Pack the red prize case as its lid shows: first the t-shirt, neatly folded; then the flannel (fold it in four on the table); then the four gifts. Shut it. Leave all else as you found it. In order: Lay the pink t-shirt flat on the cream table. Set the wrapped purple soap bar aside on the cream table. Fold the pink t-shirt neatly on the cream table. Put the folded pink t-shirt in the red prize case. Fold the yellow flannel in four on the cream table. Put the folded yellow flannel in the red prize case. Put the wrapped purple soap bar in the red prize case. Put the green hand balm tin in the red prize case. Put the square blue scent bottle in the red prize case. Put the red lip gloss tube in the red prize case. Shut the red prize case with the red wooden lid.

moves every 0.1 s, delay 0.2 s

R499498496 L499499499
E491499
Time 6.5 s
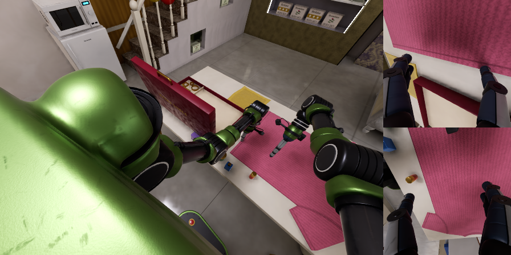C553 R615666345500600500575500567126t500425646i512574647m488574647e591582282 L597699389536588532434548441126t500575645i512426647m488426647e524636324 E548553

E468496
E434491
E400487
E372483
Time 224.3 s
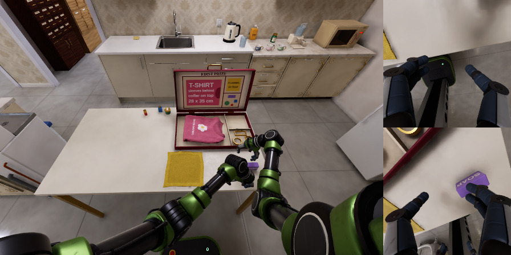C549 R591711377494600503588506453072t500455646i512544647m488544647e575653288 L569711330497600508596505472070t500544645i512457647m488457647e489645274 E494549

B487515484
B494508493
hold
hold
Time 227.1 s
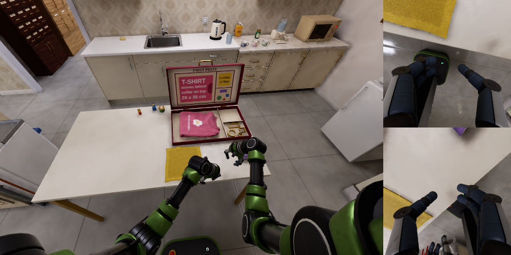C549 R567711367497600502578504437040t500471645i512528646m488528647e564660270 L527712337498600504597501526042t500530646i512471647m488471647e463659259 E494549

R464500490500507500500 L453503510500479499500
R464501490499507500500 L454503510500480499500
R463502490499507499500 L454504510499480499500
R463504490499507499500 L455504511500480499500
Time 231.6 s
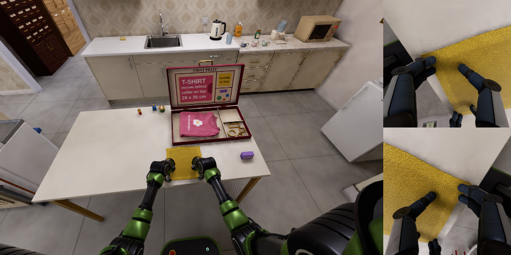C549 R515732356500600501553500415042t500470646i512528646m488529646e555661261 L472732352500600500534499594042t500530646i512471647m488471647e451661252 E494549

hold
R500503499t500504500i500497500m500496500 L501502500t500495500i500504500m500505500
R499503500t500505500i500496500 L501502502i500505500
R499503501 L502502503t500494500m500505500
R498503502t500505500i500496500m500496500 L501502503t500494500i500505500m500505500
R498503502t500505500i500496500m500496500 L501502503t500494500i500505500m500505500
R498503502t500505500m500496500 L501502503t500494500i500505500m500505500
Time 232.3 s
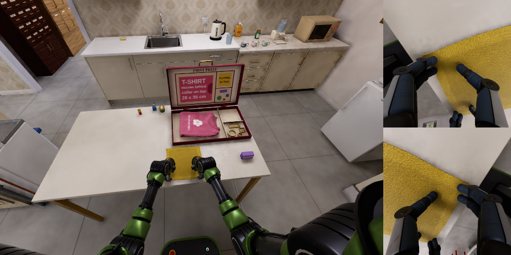C549 R515732356500600501553500415036t500473645i512527646m488527646e554661262 L472732353500600500534500594035t500526646i512474646m488474647e452661253 E494549

R498503502t500505500i500496500m500496500 L502502503t500494500i500505500m500505500
R498503502t500505500m500496500 L502502503t500494500i500504500m500505500
R498503502t500505500i500496501m500496501 Lt500494500i500504500m500505500
R498502502t500505500m500496501 L501502502t500494500i500504501m500505500
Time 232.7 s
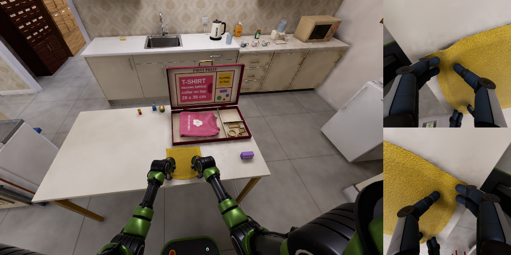C549 R514732358500600501553500415027t500479645i512523646m488523646e554661263 L472732355500600501534499594023t500519646i512479646m488480647e452661254 E494549

R499503502t500505500i500496500m500496500 L501502502t500494500i500504501m500505500
R499503502t500505500i500495500m500495500 L501502503t500494499i500505500m500505500
R498503502t500505500i500495500m500495500 L501503503t500493500i500506500m500505500
R498503502t500505500i500496500m500495500 L501502503t500494500i500506500m500505500
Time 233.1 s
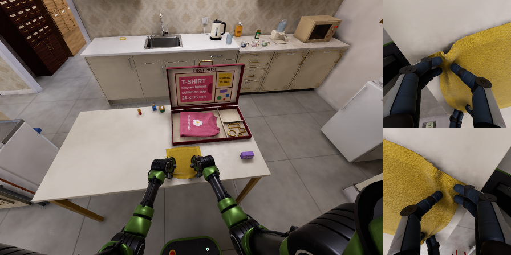C549 R514732358500600501553500415020t500483645i512520647m488520647e554661264 L473732356500600501534499594014t500514646i512483647m488484647e452661255 E494549

R498503502t500505500i500496500m500495500 L501502503t500494500i500505500m500505500
R498503502t500505500i500496500m500495500 L501503502t500493499i500506500m500506500
Rt500505500i500496500m500495500 L501503501t500493499i500506499m500506499
Rt500506500i500496501m500494500 Lt500498499i500502499m500507499
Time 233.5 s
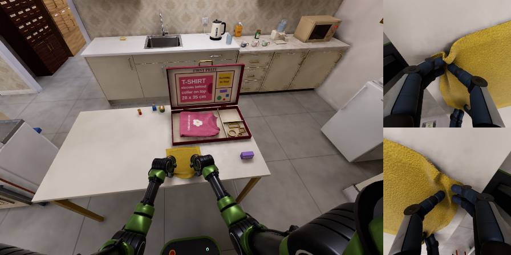C549 R513732360500600501553500415010t500489646i512515646m488515647e553661265 L473732357500600501534499594003t500508646i512487647m488489647e452660257 E494549

Rt500506499i500496500m500494499 Lt500492497i500506498m500507498
Rt500501499i500495500m500498499 Lt500482490i500515494m500515493
Ri500494500 Lt500472483i500523490m500522489
Lt500470480i500524488m500525487
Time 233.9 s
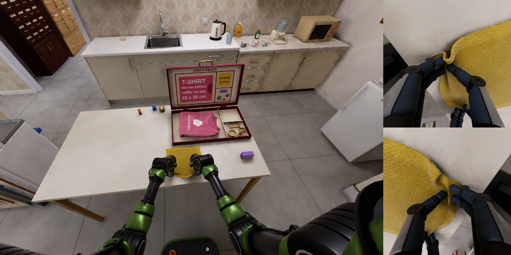C549 R513732360500600501553501415005t500491646i512513647m488513648e553661266 L473732358500600501534499594001t500507647i512488647m488490648e452660257 E494549

Ri500499500 Lm500524487
Rt500512495i500492496m500491497
Rt500522488i500484492m500483493
Rt500529482i500478488m500477489
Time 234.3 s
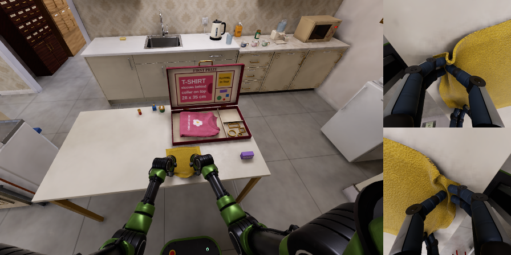C549 R513732360500600501553500415004t500490646i512510647m488513647e553661266 L473732358500600501534499594000t500506645i512490646m488492647e452660257 E494549

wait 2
Rt500526484
R501501498 L500501497
R501499496 L500499496
R501497494 L500497493
R501496492 L500496492
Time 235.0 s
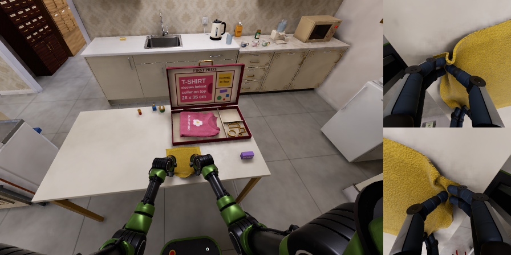C549 R513732360500600501553500415000t500493644i512509646m488509646e553661266 L474732357500600501534499594000t500505645i512490646m488492647e452660257 E494549

R501495491 L501495490
R501494490 L501493491
R501494490 L501494490
R501494489 L501494490
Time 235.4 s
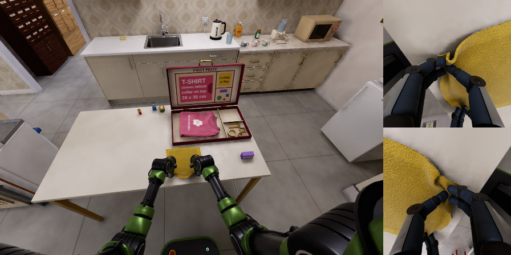C549 R513731358500600500553500415000t500494644i512509646m488509646e554661263 L474731355500600500534500594000t500505645i512490646m488492647e452661254 E494549

R501494489 L501495489
R501495489 L501495489
R501496488 L501495488
R501496488 L501496487
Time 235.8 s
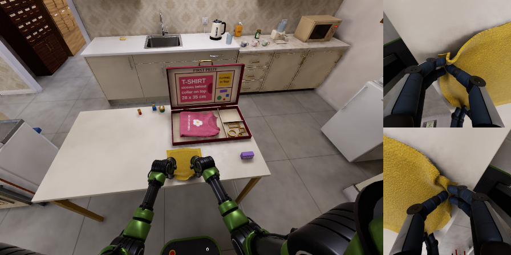C549 R513729355500600500553500415000t500494644i512509646m488509646e555661260 L474729352500600500534500594000t500505645i512490646m488492647e452661251 E494549

R501496487 L501496487
R501496486 L501496486
R501496485 L501496486
R501496485 L501497485
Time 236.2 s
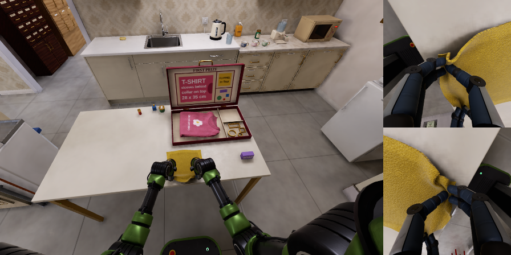C549 R514728351500600500553500415000t500494644i512509646m488509646e556662257 L474728349500600501534499594000t500505645i512490646m488492647e451662248 E494549

R501497486 L501497487
R501498491
hold
hold
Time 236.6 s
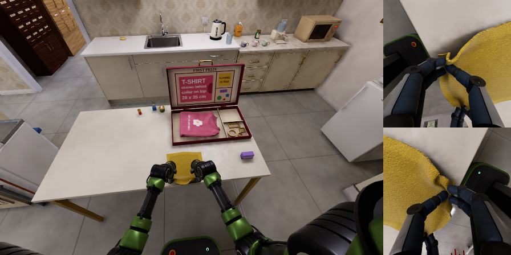C549 R514727347500600500553500415000t500494644i512509646m488509646e557662253 L474727344500600500534500594000t500505645i512490646m488492647e450662243 E494549

hold
R500494501499499500500 L500494501499501500500
R500489503 L500489503
R499484505499498500500 L500484505499502500500
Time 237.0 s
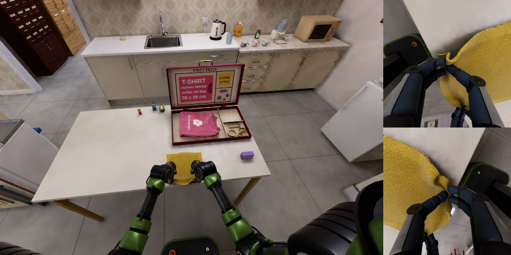C549 R514727347500600500553500415000t500494644i512509646m488509646e558662253 L475727344500600500534500594000t500505645i512490646m488492647e450662243 E494549

R499483507499498500500 L499483507499502500500
R499484509499498500500 L499483509499502500500
R499485510498498500500 L499485510
R499486511498498500500 L499486511499502500500
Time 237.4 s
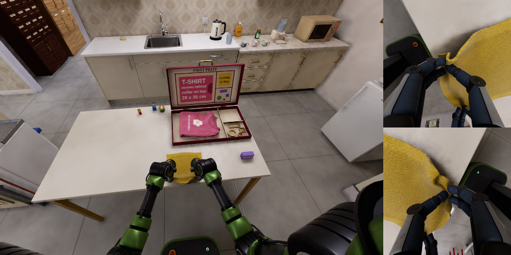C549 R514723348500600499555499416000t500494644i512509646m488509646e557662254 L474723346500600499535501593000t500505645i512490646m488492647e450662245 E494549

R499487512 L499487512498502500500
R499488514499498500500 L499488514
R499489516499498500500 L498489515498502500500
R499490517499498500500 L498490517
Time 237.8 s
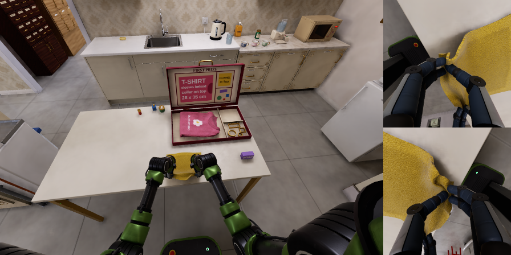C549 R513719352500600497556498417000t500494644i512509646m488509646e556662258 L474719349500600498537502593000t500505645i512490646m488492647e451662248 E494549

R499491519499498500500 L498491518499502500500
R499492519499498500500 L499492519499502500500
R499494519498498500500i500479489 L498494519498502499500
R499497518496498500500 L498496519497502499500
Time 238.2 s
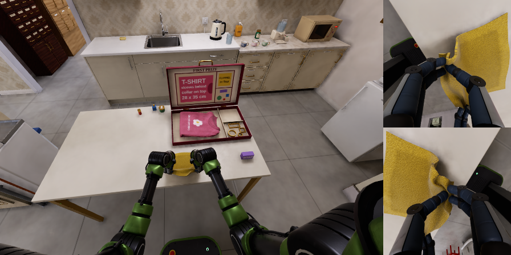C549 R513716357500600496558497419000t500494644i512509646m488509646e554661263 L474716354500600496539503592000t500505645i512490646m488492647e452661254 E494549

R499500519495499500500 L498500518495501499500
R499503519494499499500 L499503518494501499500
R499505518493499499500 L499505518493501499500
R499507517492499499500 L499507517492501499500
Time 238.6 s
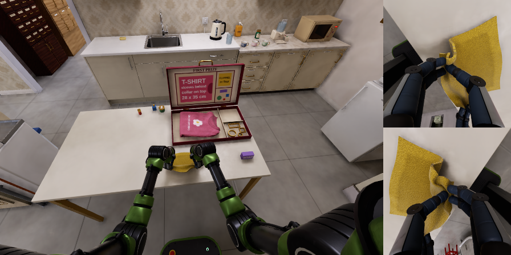C549 R513716363500600492559493420000t500494644i512509646m488509646e552659270 L473715360501600493540506591000t500505645i512490646m488492647e453659261 E494549

R499508516492499500500 L499508517492501499500
R499509515492499500500 L499509515492501499500
R499509513492499500500 L499509514492501499500
R499509512492499499500 L499509512492501499500
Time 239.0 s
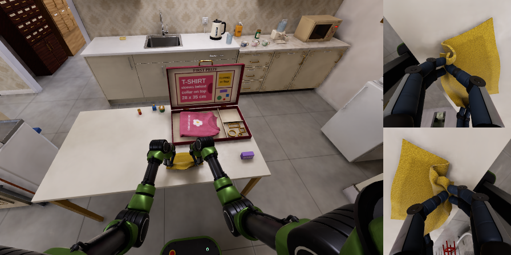C549 R513718368501599484560486421000t500494644i512509646m488509646e549656279 L473718365502599484542514590000t500505645i512490646m488492647e454656271 E494549

R500510511492499499500 L500510511493501499500
R500511511492499499500 L500511511493501499500
R500512510493499500500 L500512510493501499500
R500513509493499500500 L500513509492501499500
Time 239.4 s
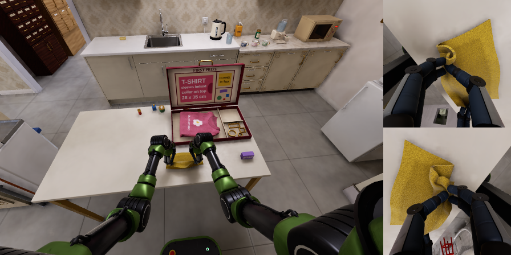C549 R512722372503597474561478424000t500494644i512509646m488509646e546651291 L473722369503597475543521588000t500505645i512490646m488492647e454651282 E494549

R500513507493499500500 L499513507492501500500
R500509505 L499509505
L500505502497500500500
R500501500499500500500
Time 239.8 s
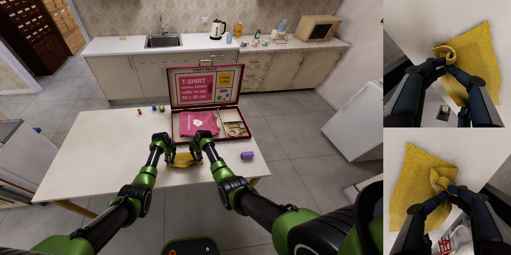C549 R512725375503595468561473426000t500494644i512509646m488509646e545647297 L472725372503595468544528586000t500505645i512490646m488492647e455646290 E494549

hold
hold
hold
R500497497 L500498498
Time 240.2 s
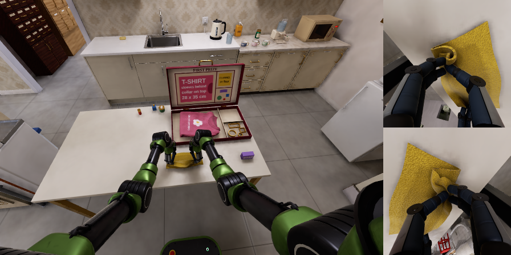C549 R512726375503594466561472426000t500494644i512509646m488509646e544645300 L473726372503594466544529585000t500505645i512490646m488492647e455644293 E494549

R500495495 L500496498
R500494492 L499495497
R500493491 L499495496
R500494491 L499496496
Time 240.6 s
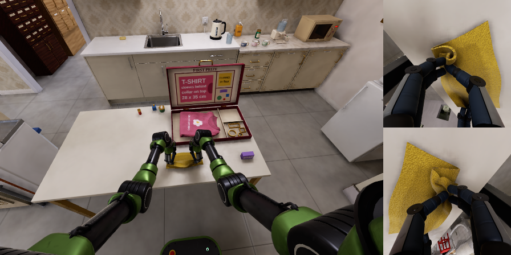C549 R512726374503594466561472426000t500494644i512509646m488509646e544646299 L473726372503594466544529585000t500505645i512490646m488492647e455644292 E494549

R501495491 L500497496
R501497491 L500498497
R501498491 L500498497
R500499491 L500499496
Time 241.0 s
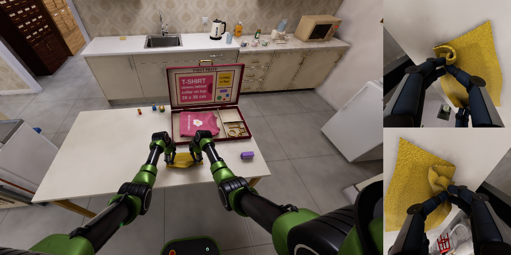C549 R512724372503594466561472426000t500494644i512509646m488509646e545648296 L472725371503594466544529585000t500505645i512490646m488492647e455645291 E494549

R500500491
R500501491 L500500495
R500502491 L500500496
R501503491 L500501496
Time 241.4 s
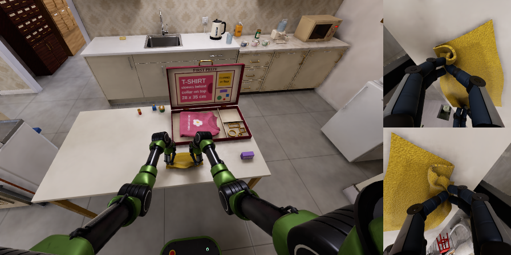C549 R512724370503594466561472426000t500494644i512509646m488509646e546649294 L472725370503594466544529585000t500505645i512490646m488492647e455646290 E494549

R501504491 L500501496
hold
hold
R500500498
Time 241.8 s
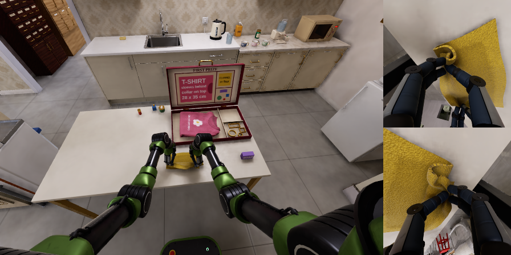C549 R513725367503594466561472426000t500494644i512509646m488509646e546651291 L472725370503594466544529585000t500505645i512490646m488492647e454646289 E494549

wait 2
R500499500502501500500t500521487i500482491m500484492 L499500500502499500500t500476484i500520490m500519489
R501499502504502500500t500506495i500495496m500496497 L498500500505499501500t500493494i500506496m500505496
R501500504507502500500t500487501i500510500m500511501 L498500501507498501500t500513500i500491500m500489500
R501500505508502500500t500480502i500516501m500516501 L498500501508498501500t500521501i500485501m500483501
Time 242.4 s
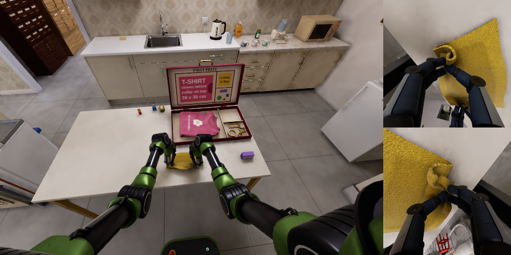C549 R512725367503594467561472426000t500494644i512509646m488509646e546651291 L472725369503594467544529585000t500505645i512490646m488492646e454647289 E494549

R501501506508502500500t500478502i500517501m500517501 L498500502508497501500t500523501i500483501m500481501
R501500507508503500500t500487501i500511501m500510501 L499501502508497501500t500514501i500490501m500488501
R501501507508503500500t500496500i500504500m500504500 L499501503508497501500t500504500i500496500m500495500
R501500507508503500500 L499501503508498502500m500499500
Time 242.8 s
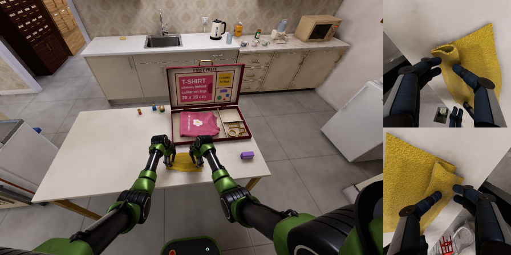C549 R513726369502597474559478423032t500475645i512524646m488524646e547653288 L471726370503597474541522588032t500525645i512476647m488477647e454650284 E494549

R500500507508502500500 L498501503508498502500m500501500
R500500507508502500500m500499500 L499500504508498502500
R500501508508502500500 L499500504508498501500
R501501508508501500500 L499500505508499501500
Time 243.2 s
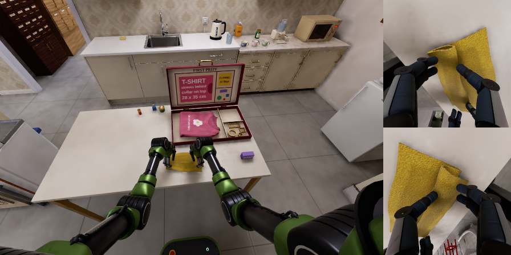C549 R513726371502598481557484420036t500473645i512526647m488526647e548654286 L471726372502598482539516591035t500527645i512474647m488474647e454651281 E494549

R501501509508501501500 L498501506508499501500
R501501509508500501500 L498501506507500501500
R501502510508500501500 L499502506507500501500
R500502510508500500500 L499501507507500500500
